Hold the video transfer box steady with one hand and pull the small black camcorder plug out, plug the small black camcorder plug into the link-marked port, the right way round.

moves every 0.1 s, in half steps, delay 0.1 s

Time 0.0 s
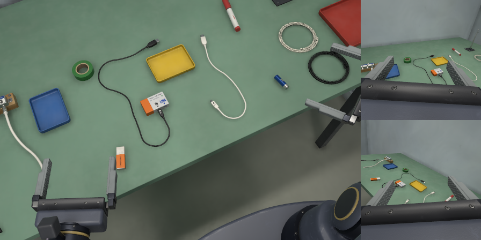C564 R558649348415509551545465582110e591593261 L443657309497513599600504502110e492592227

hold
R496502500499500498500 L500502504500502500500
R490508499495500496500 L501506509498504501500
R477516497492498491500 L503512520497508502500
R464524499488496484500 L503520531493514504500
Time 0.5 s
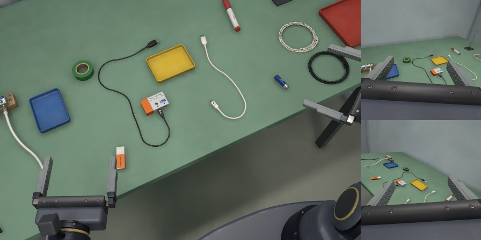C564 R556651348415513551544466583110e591593261 L443658310499513599600505500110e490592228

R451534500484496477500 L503528543490520504500
R439544500483496473494 L504536549489524505497
R431552498481498469500 L506538552489526505500
R425556499482500467488 L507538554489526505494
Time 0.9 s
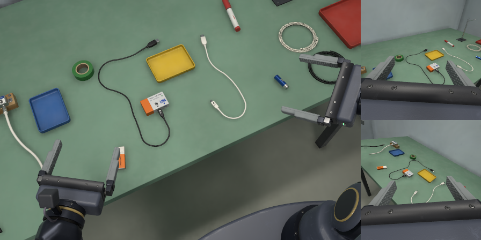C564 R545659348417533545536469588104e591594258 L444665320514521597598508484107e475592230

R420558500486502469500 L506538552490526506500
R418560501488504472488e524490558 L506540552490526506493
R419558502488506477500e533490588 L507538550489524505500
R425552504489508486500 L507534545489522505500
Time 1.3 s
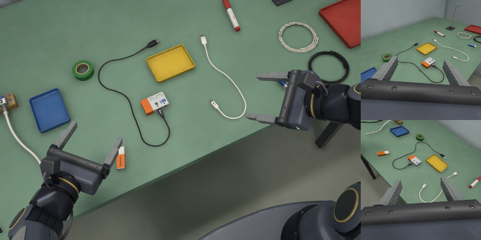C564 R527672349428556542531472591080e595593265 L445674332532529590593510464094e457595237

R437550501489510490488 L507530538491520505494
R449538501491510494500 L507526531493516504500
R454528502495512499500e539542656 L505522527493514504500
R459524502497512502500e510542635 L505518523495512503500
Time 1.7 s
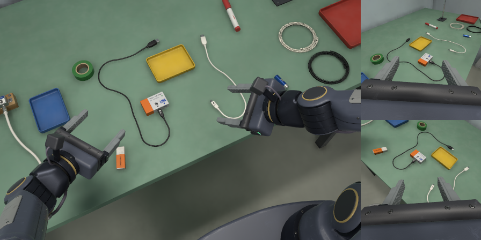C564 R514682350435563542536476590068e608596296 L446680340543536583586510451088e445600244

R454530502497514502488e478542628 L505522523495514503494
R443542507492520502500e441552637 L505530532490518504500
R430552508490528506488e408568645 L507538542489522505494
R429556510492532510500 L509542546490526506500
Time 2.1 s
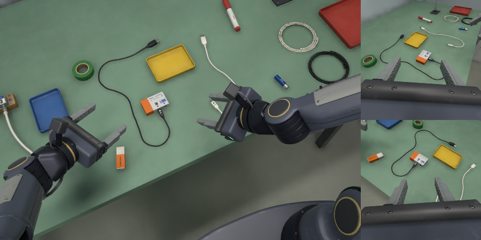C564 R502690351440564547548482586049e604606326 L447686347552542574579509440076e438604251

R436554511493534511488 L511544545490526506493
R445548510496534512500 L512546542489526505500
R452544510496536512488 L513546541489526505494
R461542512497534511500 L513546537490524506500
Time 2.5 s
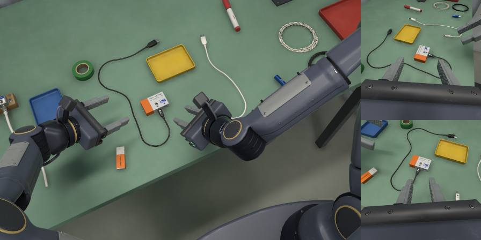C564 R488701354448562558569490572025e580621349 L450697357564550559565506425063e430613265

R468540513498532513500 L515546533490524506500
R477534512500530512500 L517544527490522506500
R487528513501526509500 L514540519491518505500
R492522510501520506500 L513532513495514503500
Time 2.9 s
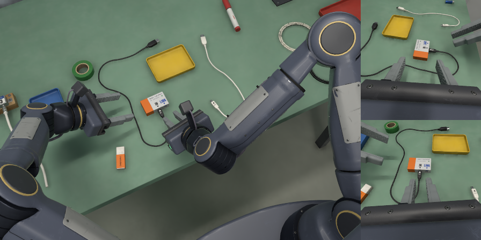C564 R481710357458559569584498554020e562633354 L452707364570557543551502414063e428622280

R495518508502516503497 L512524509497512502500
R499510505501510502500 L509516504497508502500
R499504503499506503500 L507508500
L504502500
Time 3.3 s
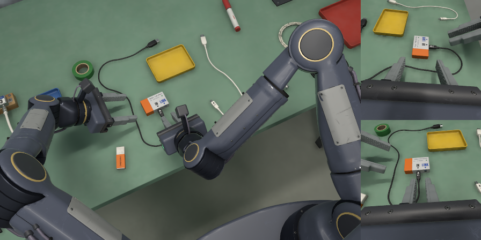C564 R480713359464557574590500545017e554638355 L454712366573559536544500410063e428627286

R502500499
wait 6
R503498498
L503496498
R503496498
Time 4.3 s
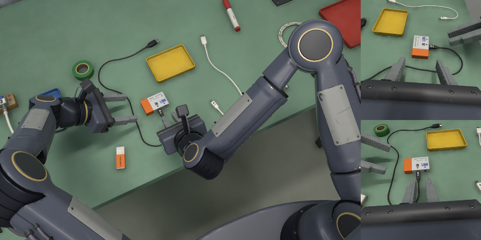C564 R480713359464557574590500544017e554638355 L455712366573559536544500410063e428627287

hold
R502498499
hold
R497502502 L505504501
R489504509 L513512506
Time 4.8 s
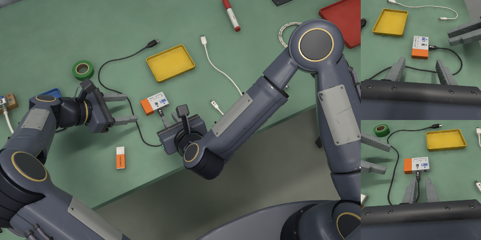C564 R480713359464557574590500544017e554638355 L455712366573559536544500410063e428627286

R483510518 L522518510
R481516523 L527522514
R484522524 L528524516
R487522522 L527522514
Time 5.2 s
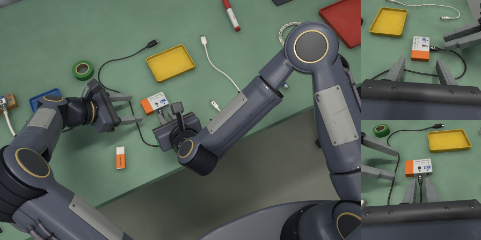C564 R477716362464557574590500544017e553640355 L458716368573559536544500410063e428629289

R492518517 L524518509
R494516513 L520514506
R496510509 L515510505
R499504505 L509504504
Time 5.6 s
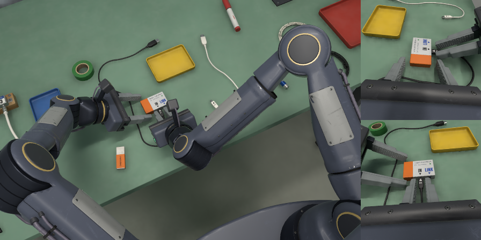C564 R474720366464557574590500544017e552644357 L463720370573559536544500410063e429632293

R501502502 L505500501
hold
hold
L502498499500500500470
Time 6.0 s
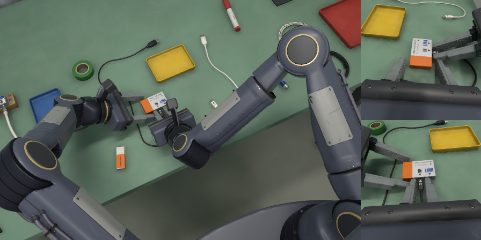C564 R474721367464557574590500544017e552645357 L464721371573559536544500410063e429632293

hold
hold
hold
hold
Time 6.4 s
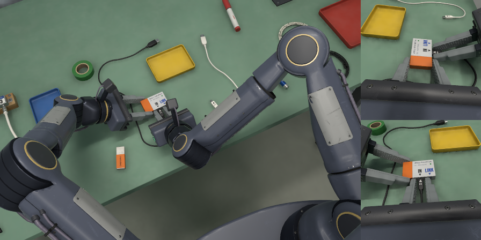C564 R474721367464557574590500544017e552645357 L464721371573559536544500410044e429632293

hold
hold
hold
R502498499500500500483
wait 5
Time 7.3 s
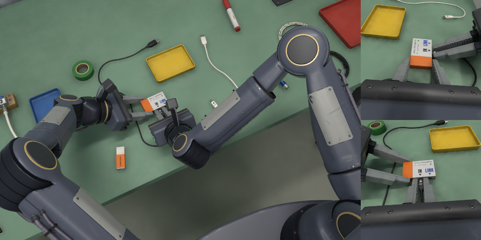C564 R474721367464557573590500544010e552645357 L464721371573559536544500410044e429632293

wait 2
R502498496 L500498500
R503498493 L498498501501498502500
R505500490
R508498486 L498498504
R509498485
R508498483 L496498505
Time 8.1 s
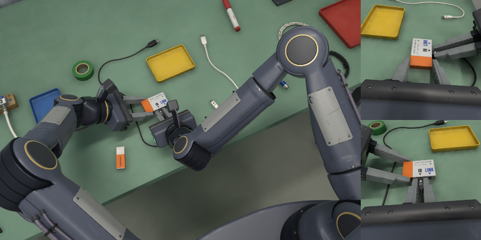C564 R474721366464557574590500544010e551645357 L465721371573559535544500410044e429632293

R506498487 L501500497500500500500
R506500494 L504500495
R507500500 L505498497498502501500
R510498505
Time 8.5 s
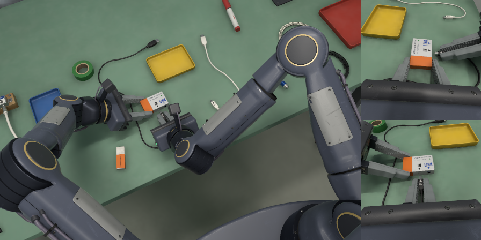C564 R475721364464557573590500544010e551644356 L464721371573559536544500410044e429632293

R514498508
R517498508
R517498508
R514498508
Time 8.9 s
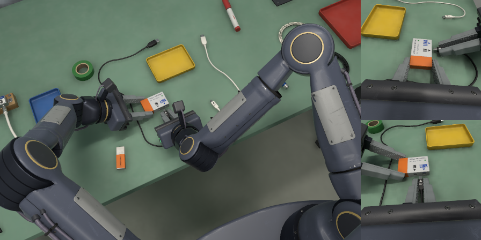C564 R478721366464557574590500544010e554644357 L464721371573559535544500410044e429632294

R508500505
R502500503
hold
hold
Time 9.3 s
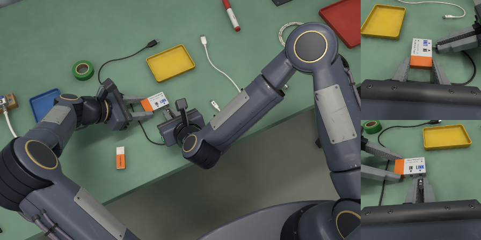C564 R479721367464557574590500544010e555643358 L464721371573559535544500410044e429632294

hold
R501498502
R499498503
R499498503
R498498501
R500496500
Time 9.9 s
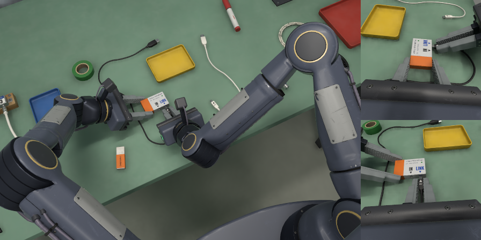C564 R479721368464557574590500544010e555643358 L464721371573559535544500410044e429632294

R503496501
R503498501
R501500502
R499500503 L502500496
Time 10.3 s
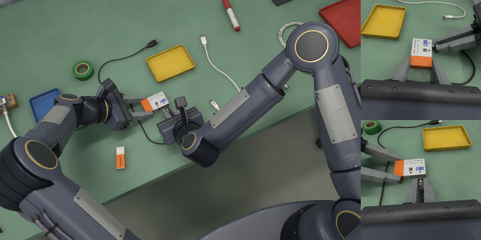C564 R479721368464558573590500544010e556643358 L464721371573559536544500410044e429632294

L502500496500502500500
hold
hold
R499498505 L504498495498504501500
